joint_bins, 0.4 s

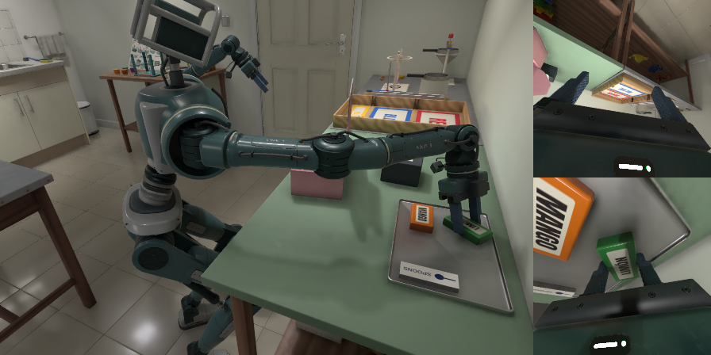R joints 89 36 -85 32 65 -87 79, 619 -510 828, 4 -35 -93, 99 13 -1, 50. L joints -10 88 46 128 97 -83 22, 390 338 1011, 59 -18 -79, 31 95 1, 110. Torso joints 246. Base. Camera 0 -946 1312, 25 84 -48, 95 -31 -5

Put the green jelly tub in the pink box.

144 151 123 175 133 109 132 111 128 127 128 129 127 128 128 255 130 128 128 128
